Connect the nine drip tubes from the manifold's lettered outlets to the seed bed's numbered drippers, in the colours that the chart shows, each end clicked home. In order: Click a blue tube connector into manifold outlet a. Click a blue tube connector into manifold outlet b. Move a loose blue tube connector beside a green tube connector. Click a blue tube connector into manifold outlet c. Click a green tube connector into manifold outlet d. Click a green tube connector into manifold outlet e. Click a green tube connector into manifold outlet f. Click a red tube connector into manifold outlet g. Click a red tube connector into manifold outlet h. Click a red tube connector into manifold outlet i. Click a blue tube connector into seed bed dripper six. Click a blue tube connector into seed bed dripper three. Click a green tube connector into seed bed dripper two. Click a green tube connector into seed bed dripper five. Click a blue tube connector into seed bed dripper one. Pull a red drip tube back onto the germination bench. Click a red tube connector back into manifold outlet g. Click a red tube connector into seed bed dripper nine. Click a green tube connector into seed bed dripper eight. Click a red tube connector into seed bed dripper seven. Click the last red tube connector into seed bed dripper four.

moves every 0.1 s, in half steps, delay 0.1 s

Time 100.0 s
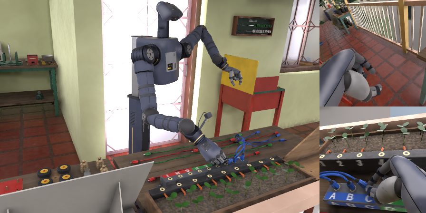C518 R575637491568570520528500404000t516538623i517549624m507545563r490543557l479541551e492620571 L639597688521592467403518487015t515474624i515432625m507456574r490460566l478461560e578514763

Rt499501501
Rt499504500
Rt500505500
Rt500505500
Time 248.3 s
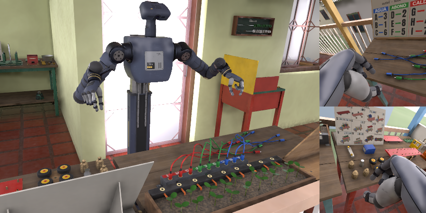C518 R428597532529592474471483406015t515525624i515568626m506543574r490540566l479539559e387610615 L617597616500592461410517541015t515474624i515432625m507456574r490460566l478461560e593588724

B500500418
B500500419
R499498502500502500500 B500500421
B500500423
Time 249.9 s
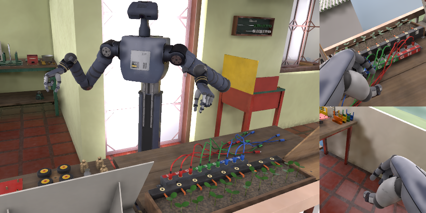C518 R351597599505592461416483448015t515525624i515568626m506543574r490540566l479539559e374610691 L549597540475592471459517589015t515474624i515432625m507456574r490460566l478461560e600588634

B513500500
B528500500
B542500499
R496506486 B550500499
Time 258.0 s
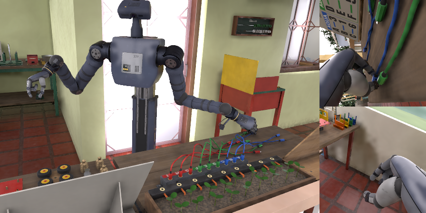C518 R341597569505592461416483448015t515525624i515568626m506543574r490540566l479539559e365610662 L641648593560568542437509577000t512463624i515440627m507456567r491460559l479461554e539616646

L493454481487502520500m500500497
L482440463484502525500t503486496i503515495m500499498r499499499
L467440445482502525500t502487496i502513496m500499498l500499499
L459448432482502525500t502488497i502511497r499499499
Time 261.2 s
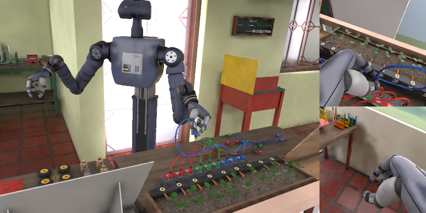C518 R341597569505592461416483448015t515525624i515568626m506543574r490540566l479539559e365610662 L539601482474571435407500537002t513465625i516441626m507455563r490457557l478458551e532623581

L524518417498468501500t502488496e480474439
L539542430498468501500t502486496i502513496r500500499e497478459
L544564447498470501500t502484495i502515495e510486477
L540576463500470500500t503483494i503517494e503492487
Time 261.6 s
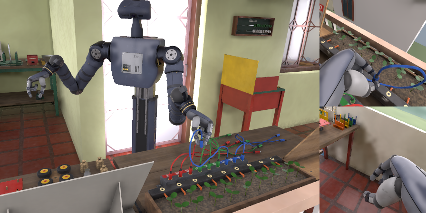C518 R341597569505592461416483448015t515525624i515568626m506543574r490540566l479539559e365610662 L543604463491571430401500513002t513465625i516441626m507455563r490457557l478458551e527617567

L527574476500468500500t503482494i503519493e487494489
L512564484498468501500t504480493i503520492m500500499e480494487
L506548490500474500500l501500499e492492486
L503532495500480500500t504486496i503515495e505490486
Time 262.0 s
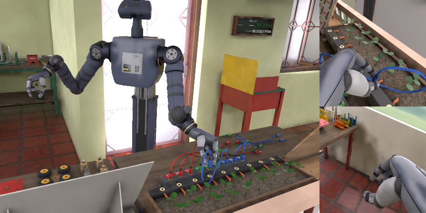C518 R341597569505592461416483448015t515525624i515568626m506543574r490540566l479539559e365610662 L550620457508570429401500489001t512464624i515441626m507455563r490457556l478458551e526616563

L504514499t503490497i502511497
hold
Lm500500501l500500501
hold
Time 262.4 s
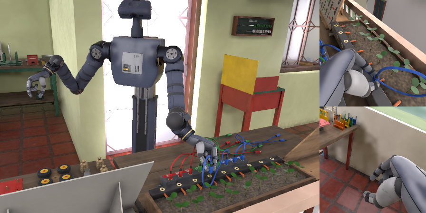C518 R341597569505592461416483448015t515525624i515568626m506543574r490540566l479539559e365610662 L551624456514570430402500480002t512465625i516441627m507455562r490457556l478458551e526614561

hold
hold
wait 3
L499502502
L497506503
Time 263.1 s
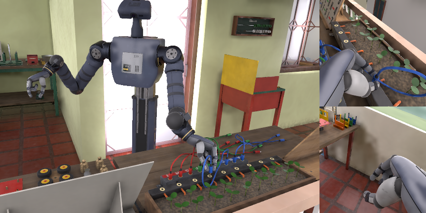C518 R341597569505592461416483448015t515525624i515568626m506543574r490540566l479539559e365610662 L551624456514570430402500481002t512465625i516441627m507455563r490457556l478458551e526614562

L499510502
L501510502
L500510500499500498500
L500510500
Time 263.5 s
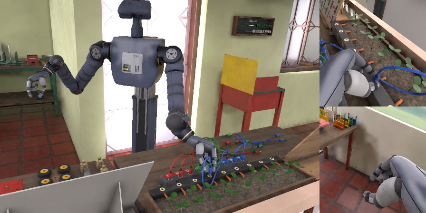C518 R341597569505592461416483448015t515525624i515568626m506543574r490540566l479539559e365610662 L550626457514570430402500481002t512465625i516441627m507455563r490457556l478458551e526615562

hold
Lt502487496i502512496
L500504500t502485495i502514495
Lt502484494i502516494
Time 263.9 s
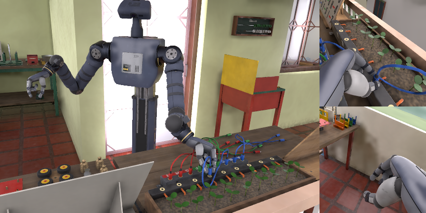C518 R341597570505592461416483448015t515525624i515568626m506543574r490540566l479539559e365610662 L550626457514570430402501481002t513465625i516441627m507455563r490457556l478458551e526615563

Lt502482494i502517494m500500499
L500504500t503475490i504524489m500501500
L500508500501500498500t505465483i506534482
L499514498500500494500i507534482
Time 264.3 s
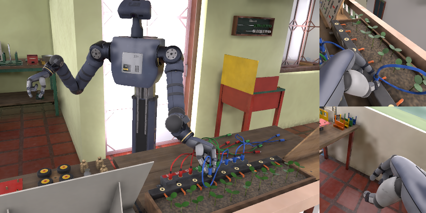C518 R341597570505592461416483448015t515525624i515568626m506543574r490540566l479539559e365610662 L550627457514570430402501481001t513464624i516442626m507455563r490457556l478458551e526615563

L499520498502500491500t506464483
L498524501504500493500t506465483m500499499
L498532501504500493500
L498536499504500493500
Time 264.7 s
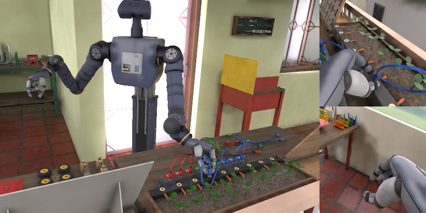C518 R341597570505592461416483448015t515525624i515568626m506543574r490540566l479539559e365610662 L550627457518569430402506481000t513464624i516442626m507455563r490457556l478458551e526615563

L498534499i507535481l500500499
hold
hold
hold
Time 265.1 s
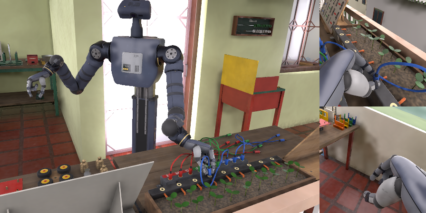C518 R341597570505592461416483448015t515525624i515568626m506543574r490540566l479539559e365610662 L550628457521568430402510480000t515464624i516442626m507454563r490457556l478458551e526615563

L499534498
L499538498
hold
hold
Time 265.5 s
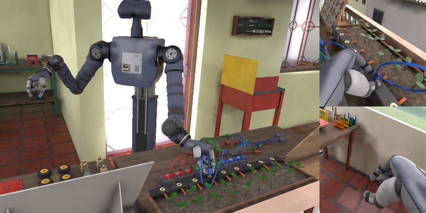C518 R341597570505592461416483448015t515525624i515568626m506543574r490540566l479539559e365610662 L550628457521568430402510480000t516463624i516442626m507454563r490457556l478458550e526616564

hold
L500532494504500501500
L499518488502500501500t503477488i506529484
L501508489502500506500i506530483
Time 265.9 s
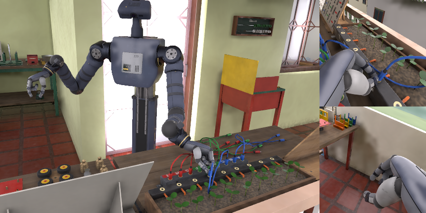C518 R341597570505592461416483448015t515525624i515568626m506543574r490540566l479539559e365610662 L550630458522569431403511480000t516454621i516447625m507455563r490457556l478459550e526616564

L503498489501500510500t499512503i499494501m499502508r500502507l501502507
L505492488499502511500t499516503i498489501
L503490489498502507500t500511503i499494501
L502494493499500502500t501516502i499489500m500500502
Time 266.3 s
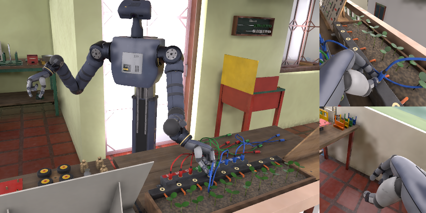C518 R341597570505592461416483448015t515525624i515568626m506543574r490540566l479539559e365610662 L550629457517570431402505480000t514461623i516442626m506457569r490459561l478460556e526616564

Lt501509500m500500502r500500502l500500502
Lt500506500m500500502
Li500498500m500500502r500500502
Lm500500502r500500502l501500501
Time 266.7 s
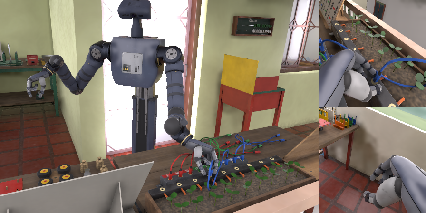C518 R341597570505592461416483448015t515525624i515568626m506543574r490540566l479539559e365610662 L550628456517570430402504480015t515474624i515432625m506456572r490459564l478461559e526615563

L500500500m500500502
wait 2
L501494498499500504500r500501500
L502488493500500508500t500495500i500505500
Lt500494500
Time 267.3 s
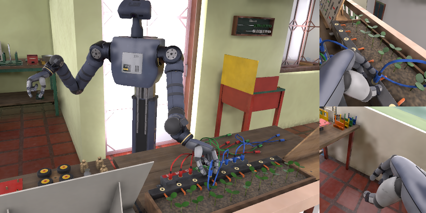C518 R341597569505592461416483448015t515525624i515568626m506543574r490540566l479539559e365610662 L551628456516570430402503480015t515475625i515432626m506457574r490459566l479461560e526615563

L501496498501500502500t500494500i500506500
Lt500495500i500506500
Lt500495500i500506500
Lt500495500i501506500
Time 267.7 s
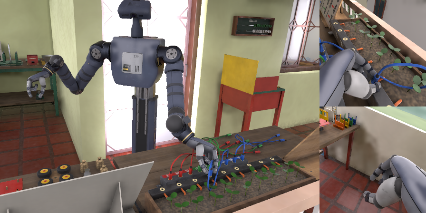C518 R341597569505592461416483448015t515525624i515568626m506543574r490540566l479539559e365610662 L551627456514571431402500480006t515468625i515438626m506457574r490460566l479461560e525614562

Lt500498499i500503499
L500502500t501494498i501507498m500500499r500500499l500500499
Lt501489496i502511496m500500497r500500497l500500497
Lt501486495i502513495
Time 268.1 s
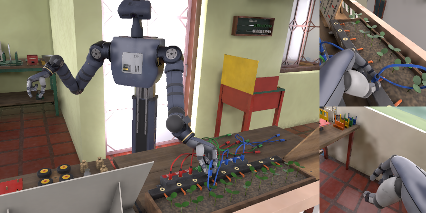C518 R341597569505592461416483448015t515525624i515568626m506543574r490540566l479539559e365610662 L551627456514571431402500480003t515466625i516441626m506456574r490460566l479461559e526614562

Li502513495m500500497r500500497l501500497
Li502513495m500500497r500500497l501500498
Lm500500497r500500497l501500498
Lm500500497r500500497l500500498
hold
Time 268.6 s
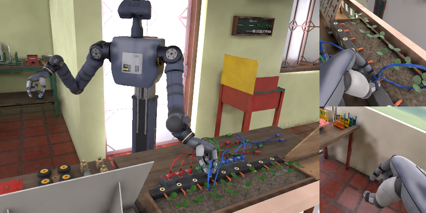C518 R341597569505592461416483448015t515525624i515568626m506543574r490540566l479539559e365610662 L551627456514571431402500480001t515465624i516442625m506456569r491460561l479461555e525614562

Lt502483495i503516494m500500497r500499498l500500498
L501500504t503473489i505526488m500500497l500499498
L502502506t504467485i506532484m500500497
L499506504501500496500i506532483m500500497r499499498
L497514503502500493500t504467484m500499498l500499499
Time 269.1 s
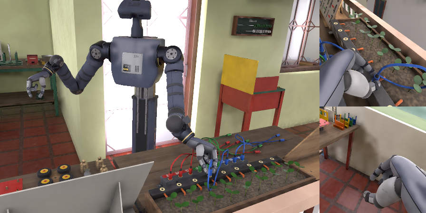C518 R341597569505592461416483448015t515525624i515568626m506543574r490540566l479539559e365610662 L551627456514570430402500480001t515465624i516443625m506456565r491460558l479460552e526615562

L496520501502500493500m500499498
L496524501502500493500r500499499l500499499
hold
L498520501504500499500
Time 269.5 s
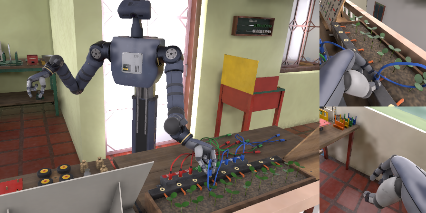C518 R341597570505592461416483448015t515525624i515568626m506543574r490540566l479539559e365610662 L550628456518569430402506480001t517464624i517443625m506455563r490459557l478459551e525615563

hold
hold
L500520500
L502520501
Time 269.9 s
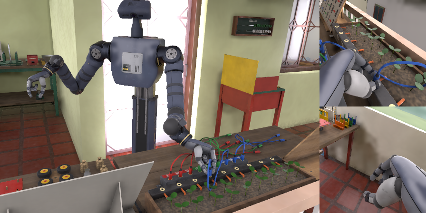C518 R341597570505592461416483448015t515525624i515568626m506543574r490540566l479539559e365610662 L550628456519569430402507480001t517464624i517443625m506455563r490458556l478458551e525615563

L502524501504500499500
L500526500505500497500
L498528501505500497500
L496526501t500468485r500499499
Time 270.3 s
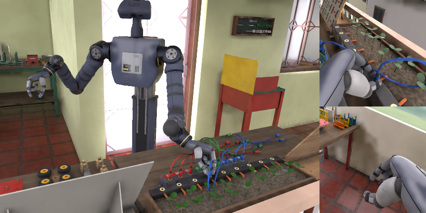C518 R341597570505592461416483448015t515525624i515568626m506543574r490540566l479539559e365610662 L551629457520569431402509480001t519464624i517442625m506455563r490458556l478458551e526615563

L498526501504500499500
hold
hold
L500514500504500507500e506500498
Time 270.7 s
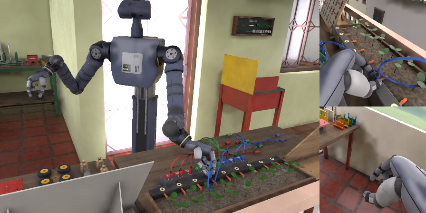C518 R341597570505592461416483448015t515525624i515568626m506543574r490540566l479539559e365610662 L551629457521569431402510480000t519464624i517442626m506455563r490457556l478458551e526615563

L502506499503500512500t500475489i504525488
L504500499501500510500t500491497i501509497
L504498499500500506500t501501500i500499500
L502498499501498504500t501502500i500498500
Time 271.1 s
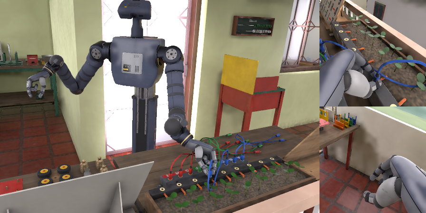C518 R341597569505592461416483448015t515525624i515568626m506543574r490540566l479539559e365610662 L551629457517570431402504481002t518465624i516442626m506455563r490457556l478458551e526615563

L502498499t501502500i500497500
Lt501503500i500496500
Lt498508500i499492500m500501505r500500503l500501504
Lt497507500m500501504r500501503l500501503
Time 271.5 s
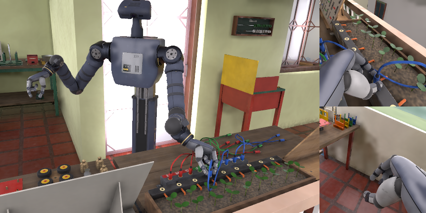C518 R341597569505592461416483448015t515525624i515568626m506543574r490540566l479539559e365610662 L551629457517571432402503480008t519469624i516438626m506455563r490457556l478458551e526615562

Lt497504500m500501507r500502507l501502506
Lt498501500m500500504r500501503l500501503
Lm500499504l500500503
Lm500500502r500500502l500500502
